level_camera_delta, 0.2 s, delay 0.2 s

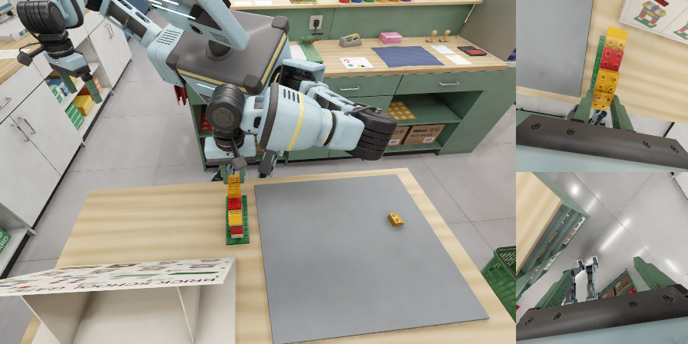R -534 405 702, 0 100 0, -87 0 49, 110. L -61 482 425, 0 100 -1, -100 0 -9, 31. Base. Camera 625, 0 73 68, 100 0 0

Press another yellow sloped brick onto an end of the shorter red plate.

R500500500 L500511500500500500470 B500500500
